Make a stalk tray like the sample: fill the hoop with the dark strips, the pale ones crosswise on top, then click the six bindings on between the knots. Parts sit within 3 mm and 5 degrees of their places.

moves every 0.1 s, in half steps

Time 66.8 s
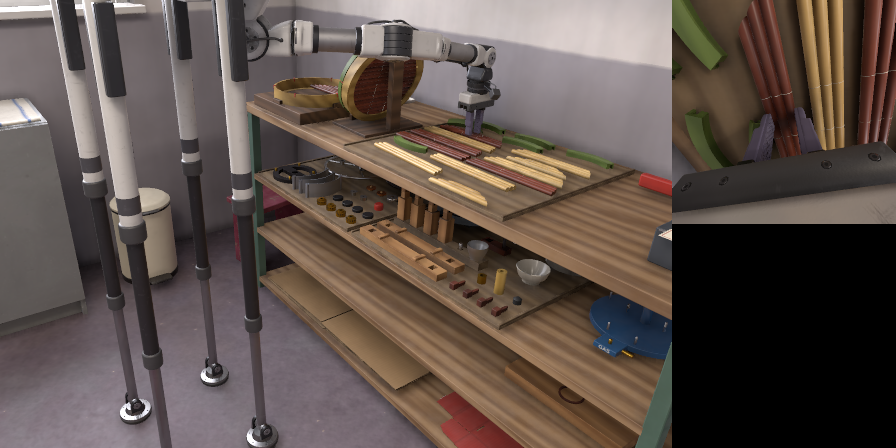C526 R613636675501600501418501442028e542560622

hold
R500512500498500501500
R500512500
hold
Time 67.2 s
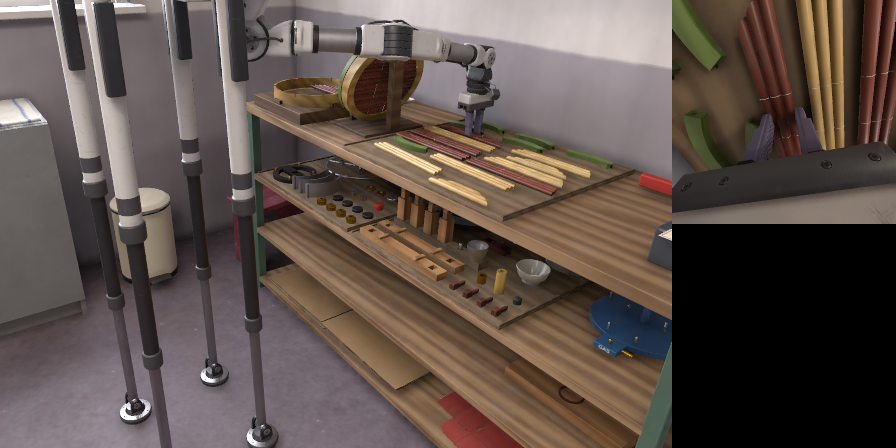C526 R613636675501600500418501442029e542560622

hold
hold
R500504500
R500496500500500500519
hold
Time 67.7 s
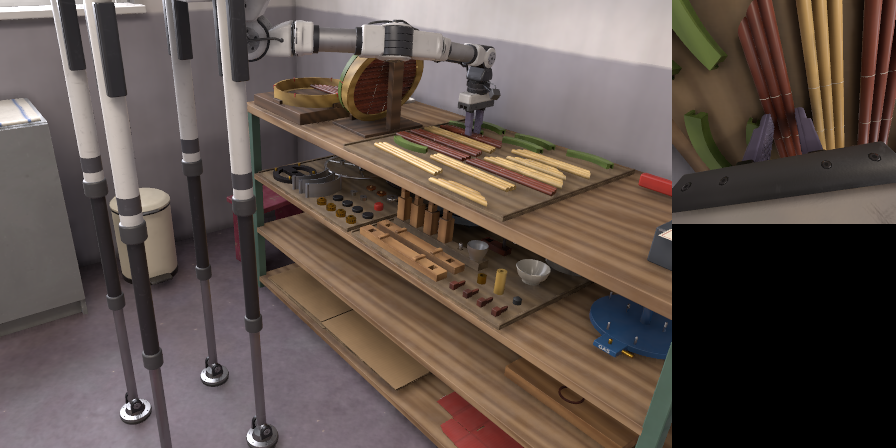C526 R613636675501600500418501442029e542559622

R500496500
hold
hold
hold
R500498500
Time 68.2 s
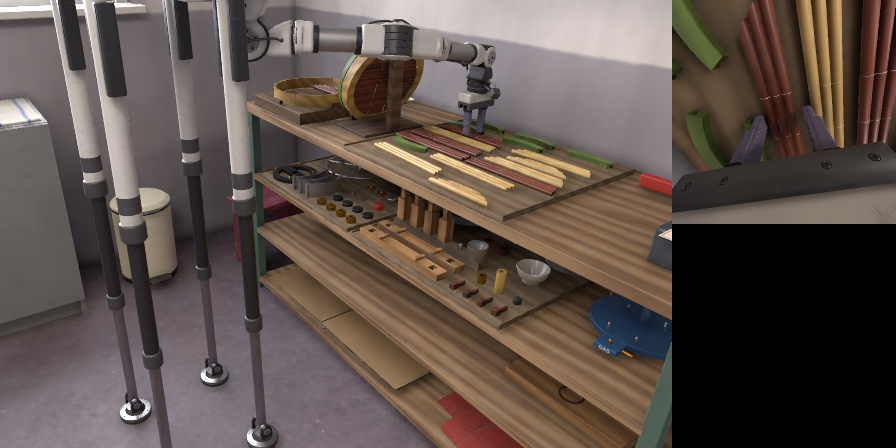C526 R613635675501600500418501442048e542559622

R500486500
R500474500
R500464500
R500464500
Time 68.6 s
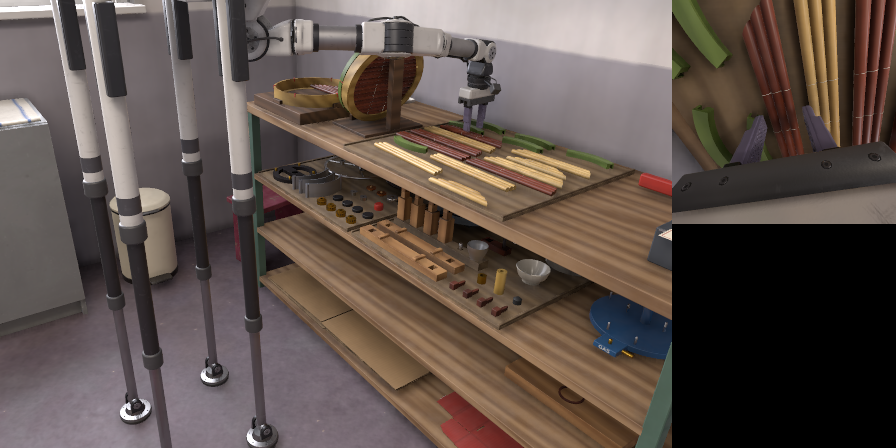C526 R613631675501600500418501442048e542557621

R500476500
hold
hold
R500500500
hold
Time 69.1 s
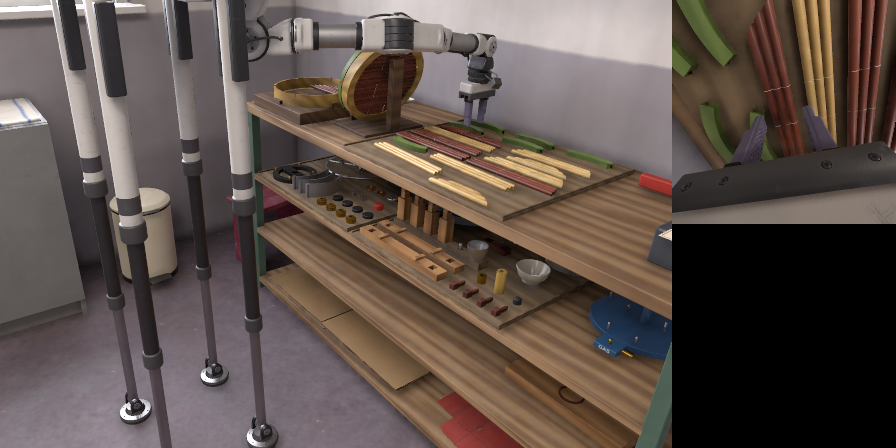C526 R613628675501600500418501443048e542555621

R500506500
R502520499
R503532501
R503538501
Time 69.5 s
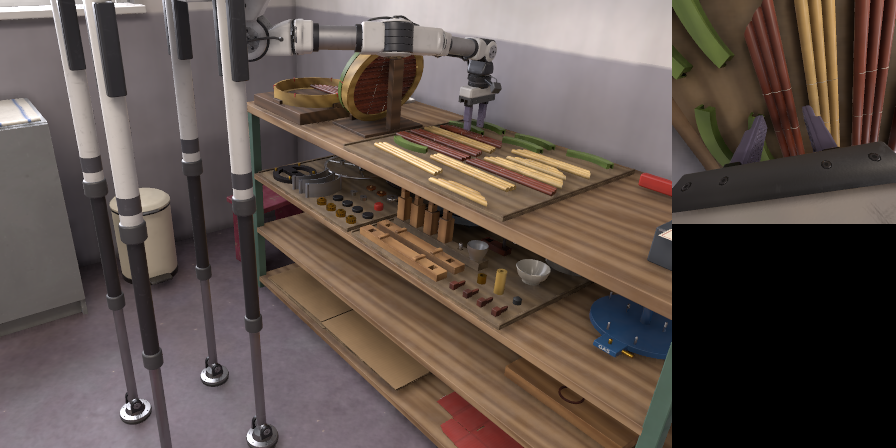C526 R614632675501600500418501443048e542557622

R500534500
R500528500
R500518500
R500514500499500503482
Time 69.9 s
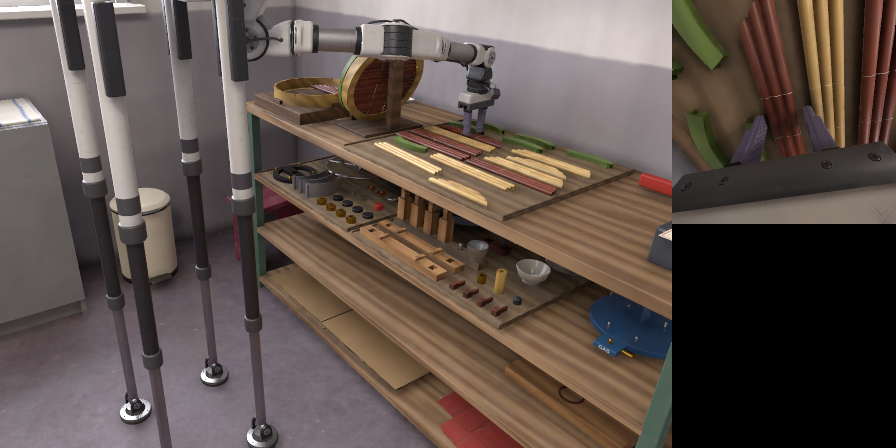C526 R614635675502600501418502442047e542559622

R500514500499500503500
hold
hold
hold
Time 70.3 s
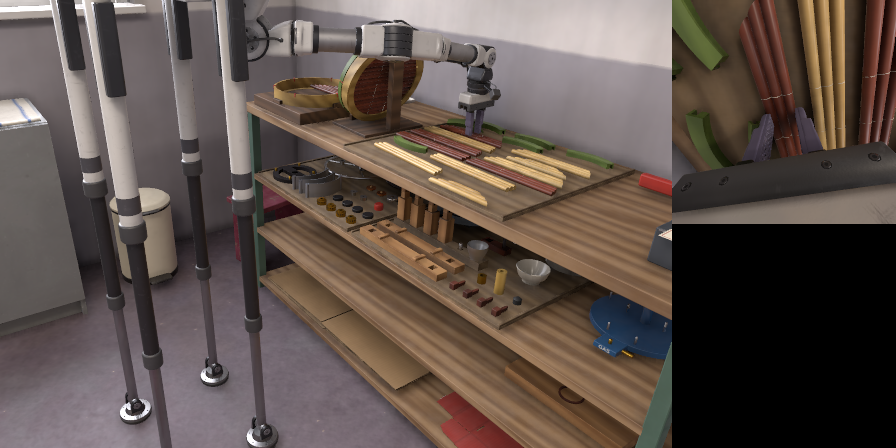C526 R614636675501600501418501442029e542560622

hold
hold
hold
hold
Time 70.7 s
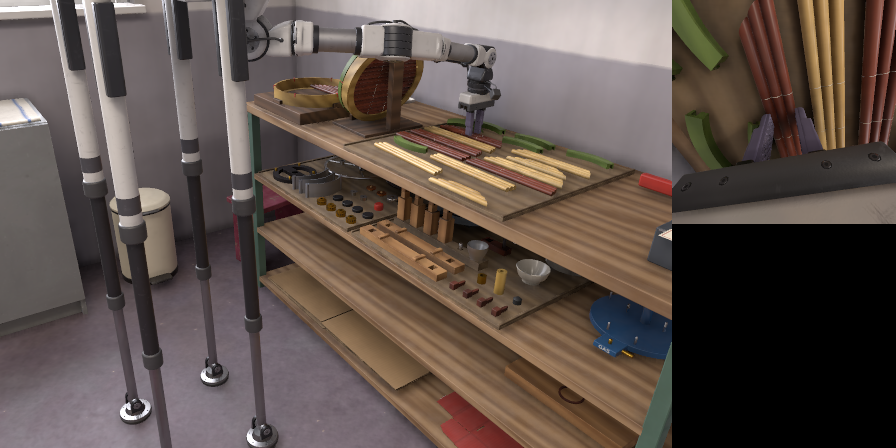C526 R614636675501600500418501442029e542560623

R500496500
R500486500500500500519
R500484500
hold
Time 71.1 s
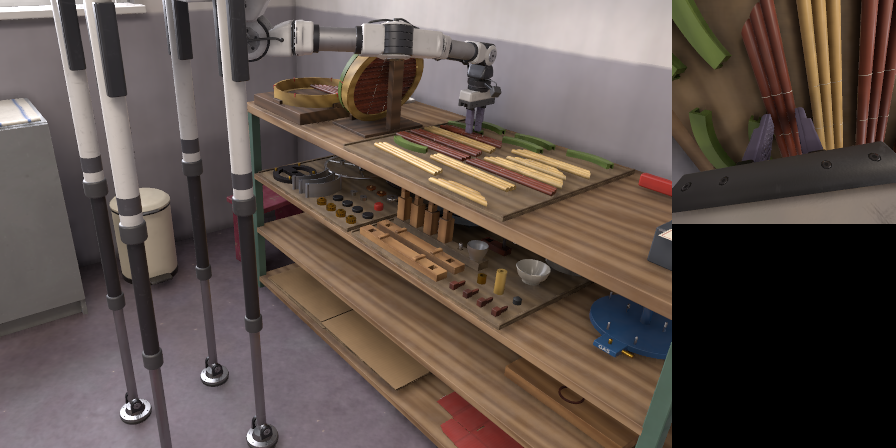C526 R614634675501600500418501442029e542558622

hold
hold
hold
R502500499
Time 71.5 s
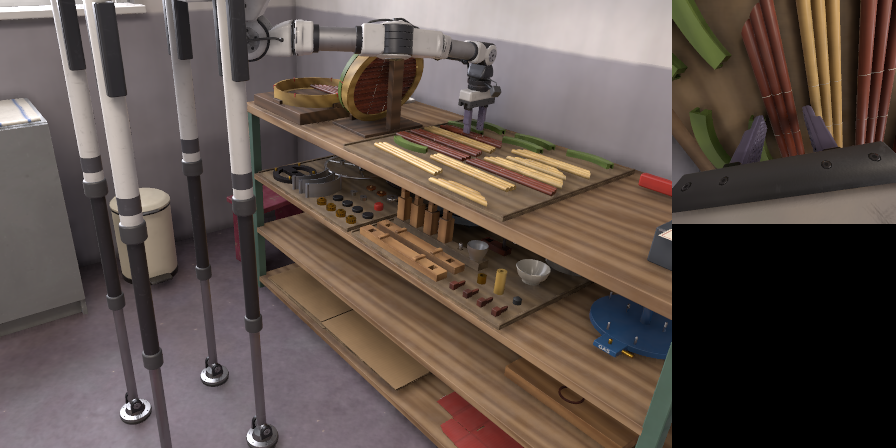C526 R614634675501600500418501442048e542558622

R510500492
R517502484
R514510486
R506516493
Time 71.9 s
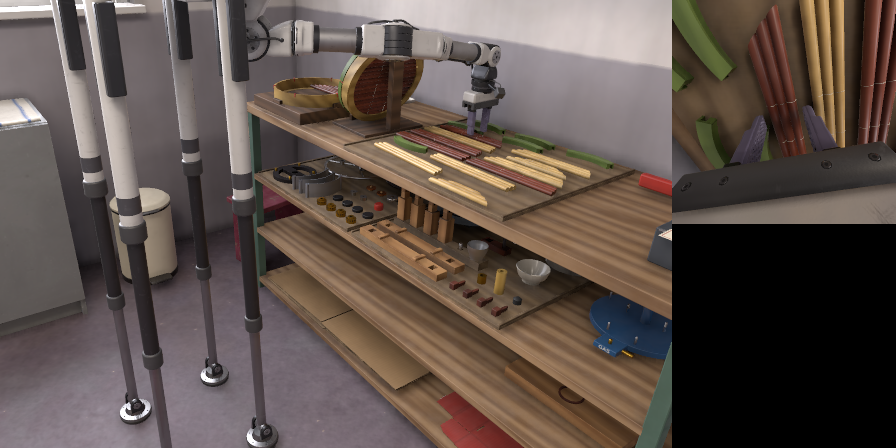C526 R616635673500600500418500442048e542559623

R500518500
R503512501
R500508500
R500502500
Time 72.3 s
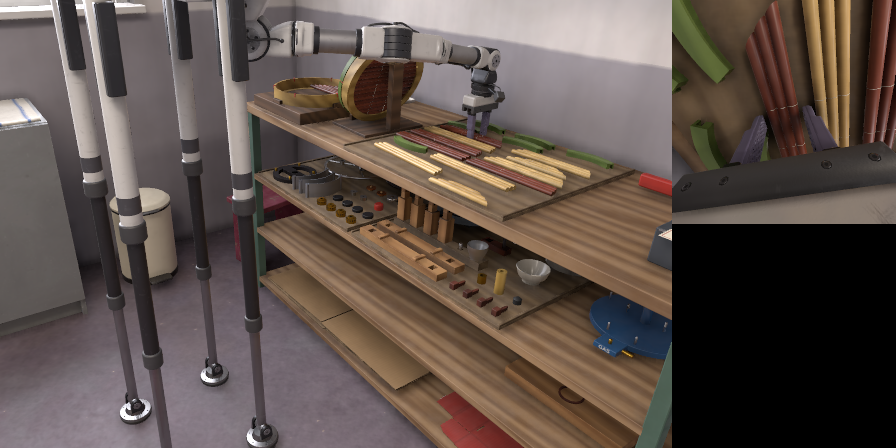C526 R616637673500600500418500442048e542561624

hold
R500500500500500500481
R500500500
hold
hold
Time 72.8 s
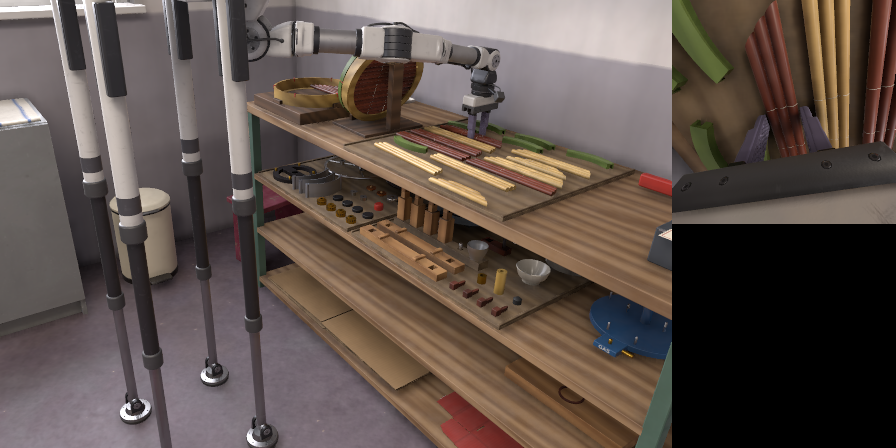C526 R616637673500600500418500442039e542561624

hold
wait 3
R500488500
R500472500
R500452500
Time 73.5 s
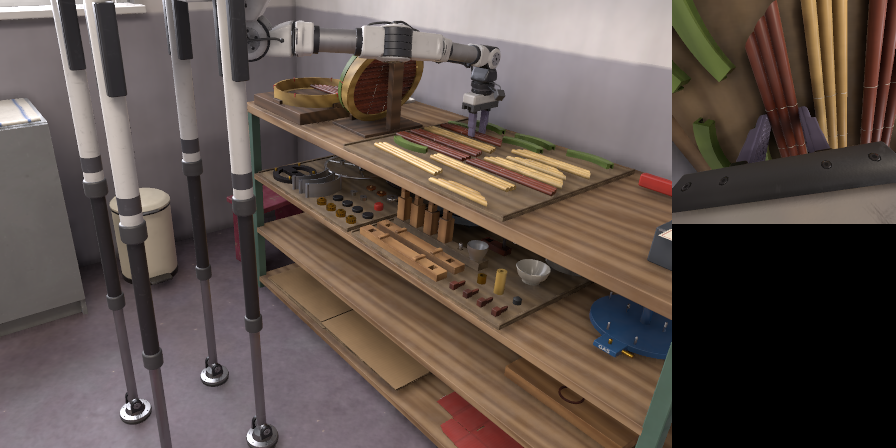C526 R616635673501600500418500442038e542560623

R499440498
R491430495501494502500
R481424491501486502500
R462428481498466501500
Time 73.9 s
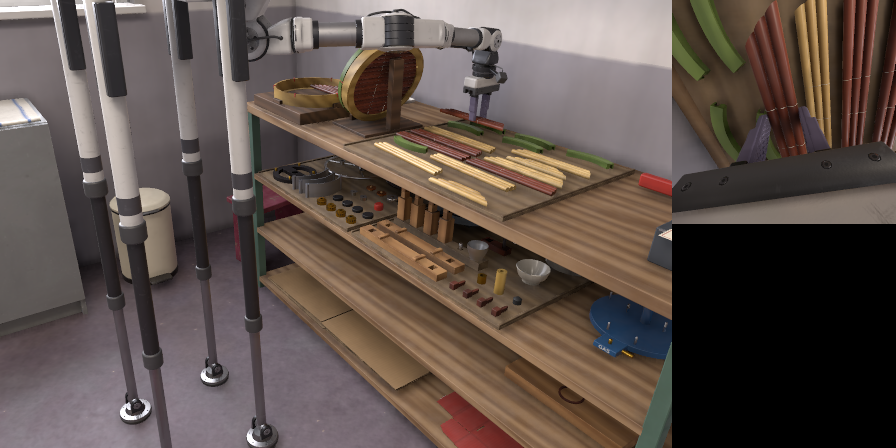C526 R614621672500600501421500439038e542552619

R446436473498450501500
R430454466500440500500
R422470463501438502500
R419484460501436502500
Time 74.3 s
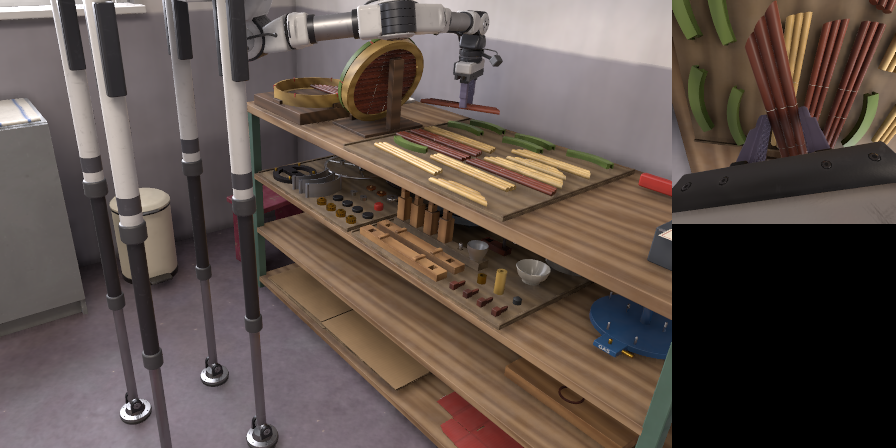C526 R602611666501600500449501414038e540542601

R419492460499436503500
R416498459499436503500
R417500461501436502500
R417500461501438502500
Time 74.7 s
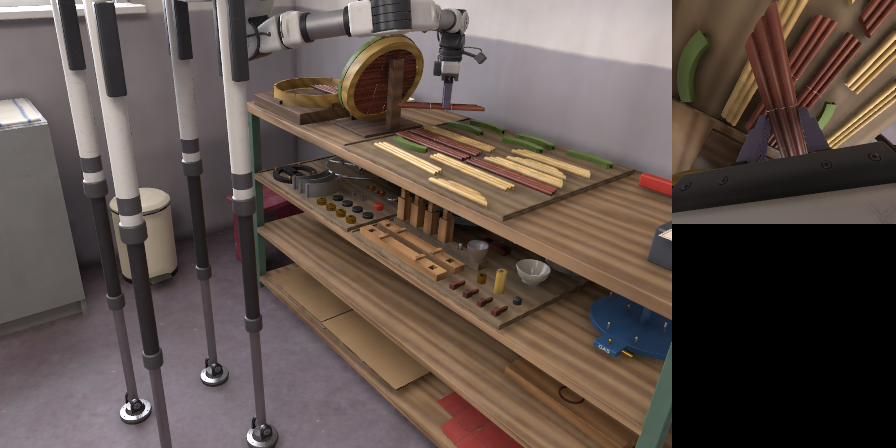C526 R585610658500600500492500400038e535539585

R419502460500440500500
R421504461498450501500
R429506464499464503500
R447510476501482502500
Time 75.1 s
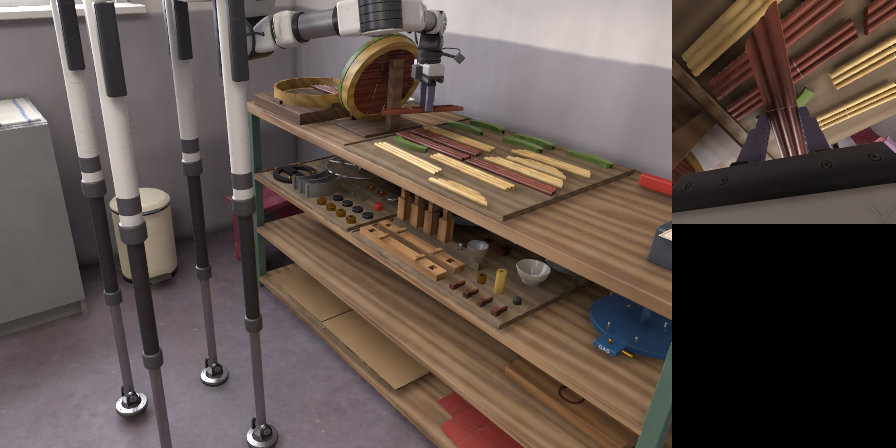C526 R569610651500600500526500404038e528537572

R468512485e488510475
R484510493
hold
hold
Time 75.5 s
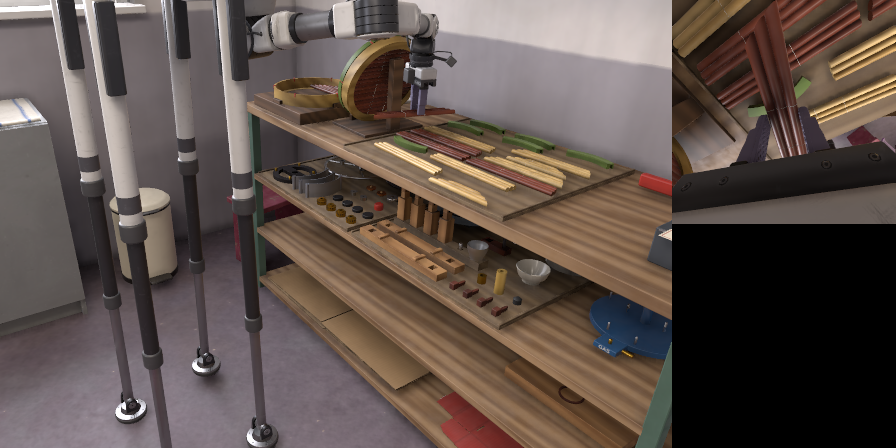C526 R565612649500600500529500404038e526538569

hold
B499501500
B494506500
B485514500
B475524500
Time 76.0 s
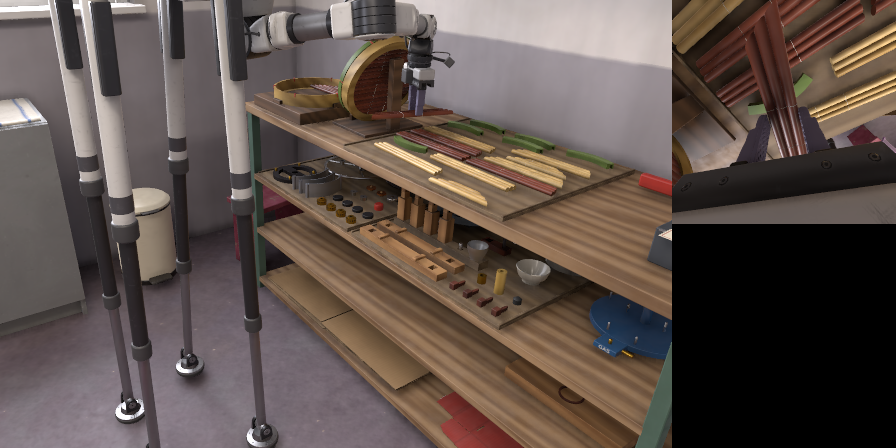C526 R562612649500600500529500404038e523538569

B467531500
B463535500
B462535500
B466532500
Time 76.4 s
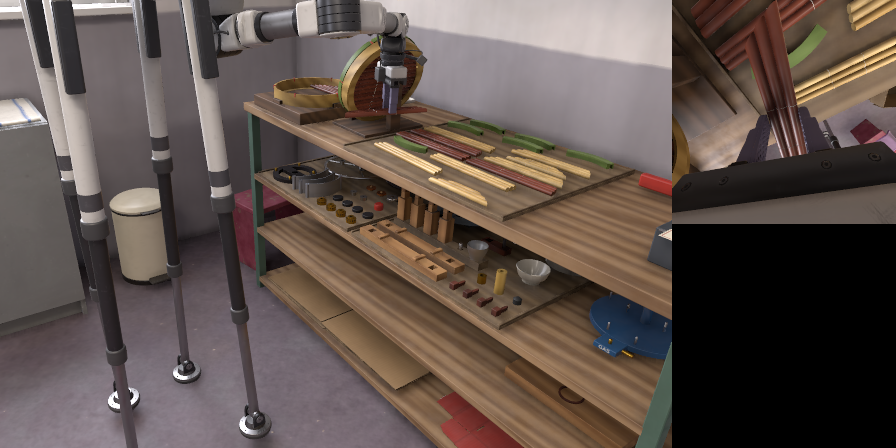C526 R542612652500600500529500404038e504538572

B474525500
B484515500
hold
hold
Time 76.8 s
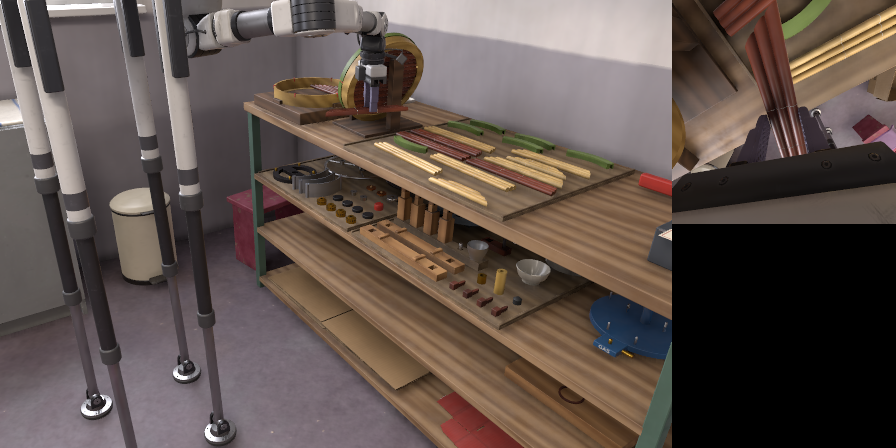C526 R532611653500600500529500404038e493538573

hold
hold
hold
hold
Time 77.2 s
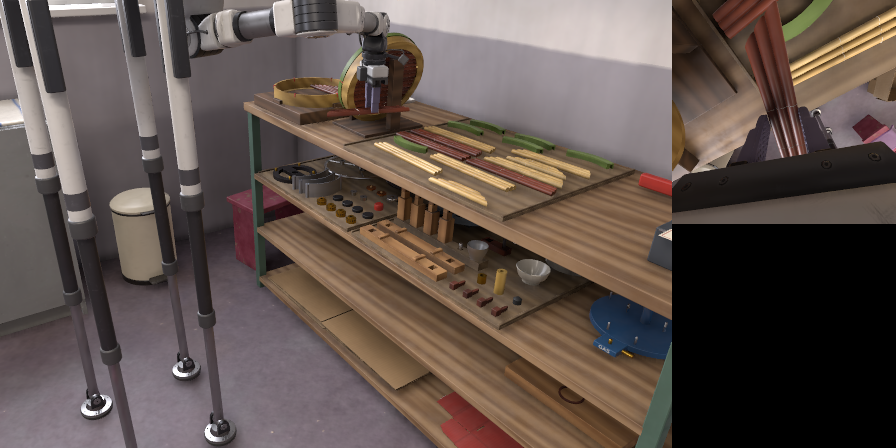C526 R532612653500600500529500404038e494538573

hold
R481494501
R454488504
R419488507498500501500
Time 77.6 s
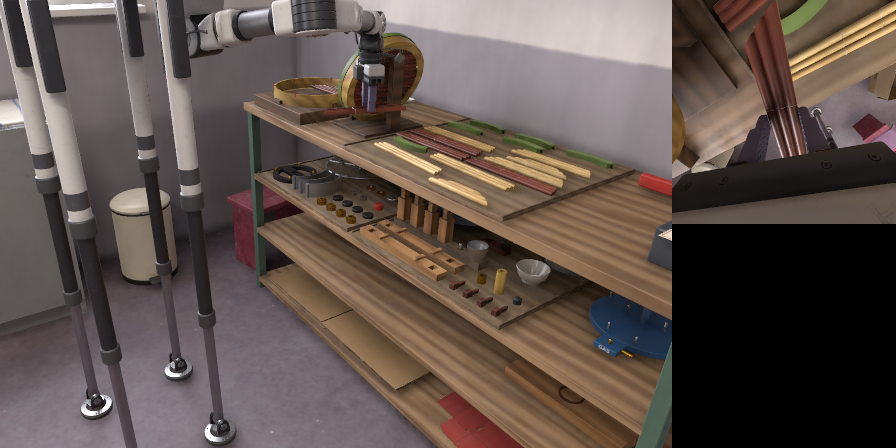C526 R528611653500600500529500404038e493537572

R390494511
R371498516
R367500522
R365500530
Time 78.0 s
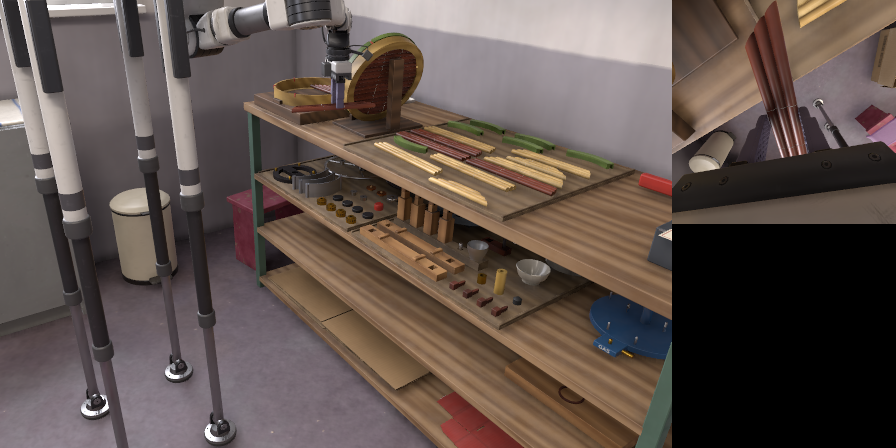C526 R504610657500600500528500404038e490533570

R368500537
R372500546e531490554
R376500557e544494581
R382500570
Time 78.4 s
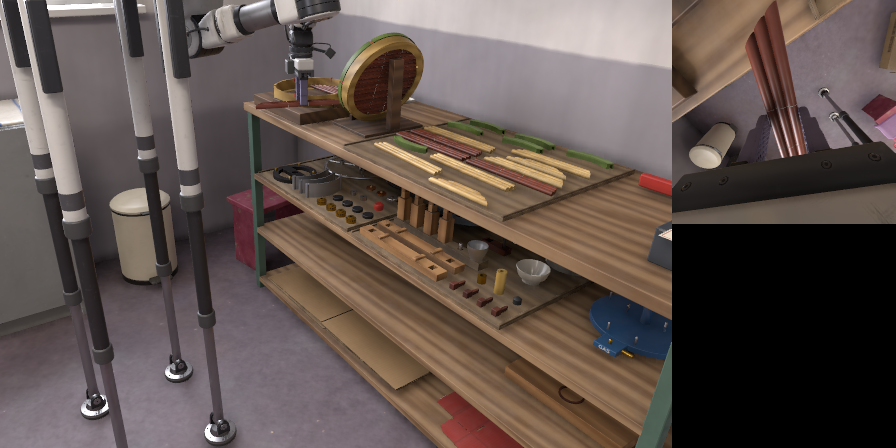C526 R479610666500600500528500404038e496530581

R391500582
R408500596
R425500611500498500500
R444500622500490500500
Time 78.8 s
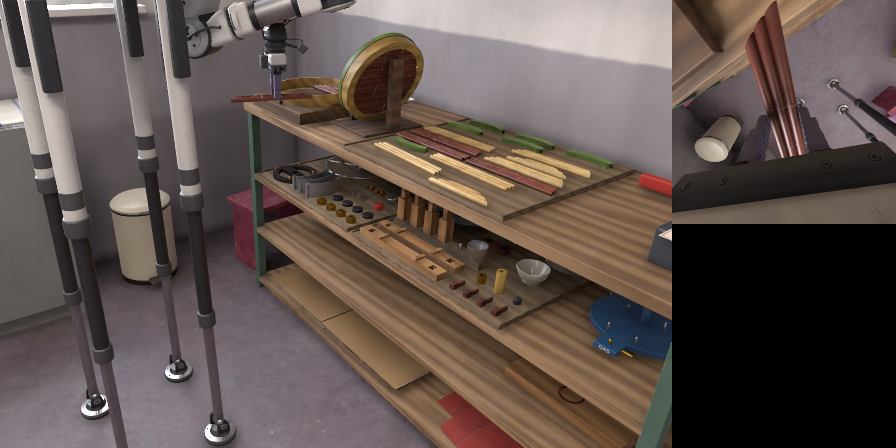C526 R459610685500600500529500404038e505528611

R462500624501478502500
R480498610501458502500
R495498593503442501500
R506500582503432501500
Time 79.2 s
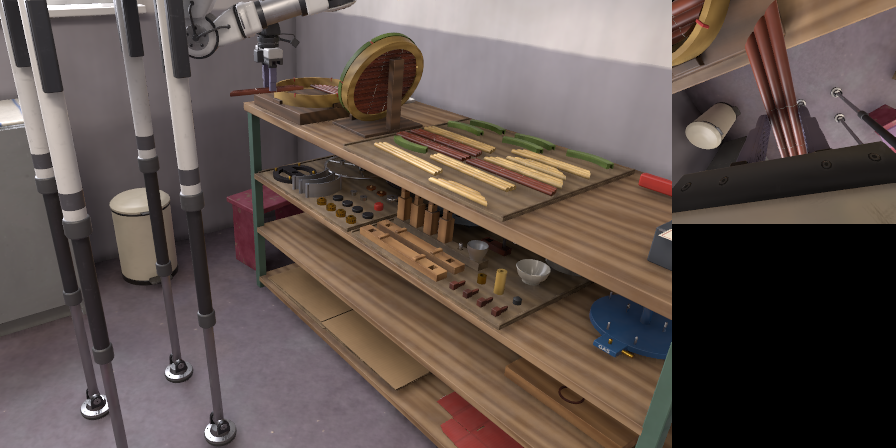C526 R454610707500600499553499415038e505531637

R510500578502430499500
R514500576502430499500
R516498576502432499500
R520500574503432501500
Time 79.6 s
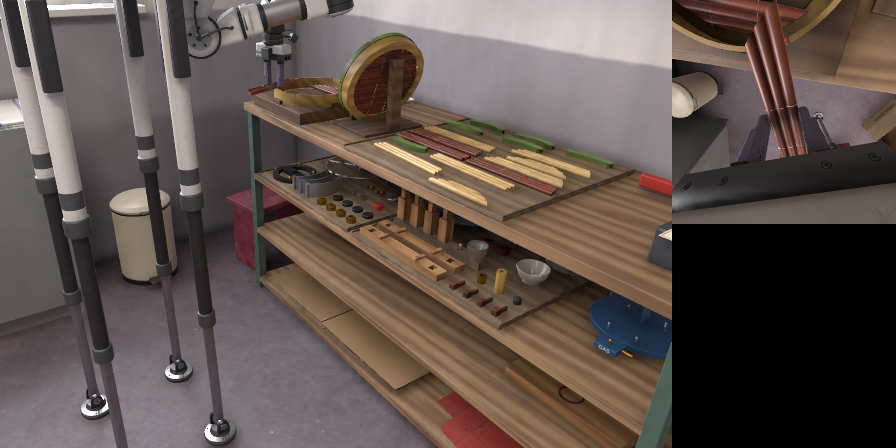C526 R457610723500600499587500450038e503536648

R522500573502432499500
R526500574502432499500
R528498573502430499500
R530500572502430499500
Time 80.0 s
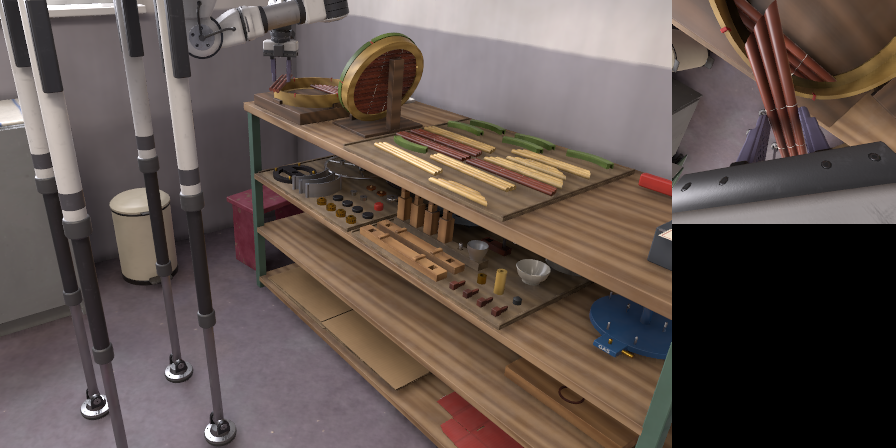C526 R462610738500600500600500496038e501540658

R530500572502432499500
R532502571500432500500
R534504572500434500500
R539512575502448499500
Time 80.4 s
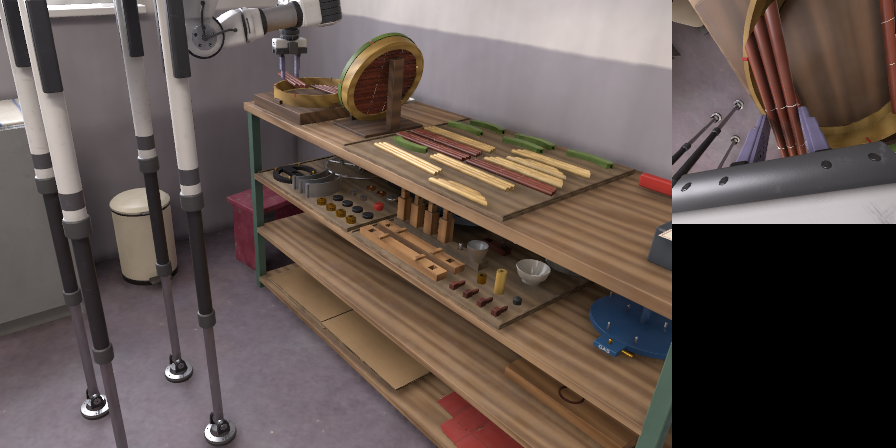C526 R467610750500600499593501537038e496544668

R539520573502464499500
R527528550502482499500
R512530523
R504520505
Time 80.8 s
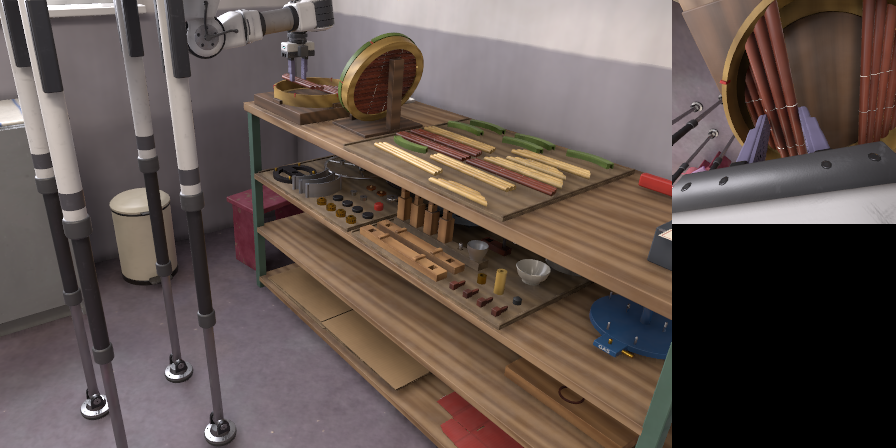C526 R474615763500600499583500556038e492549675

hold
hold
hold
R498500496500498500500
R498504494
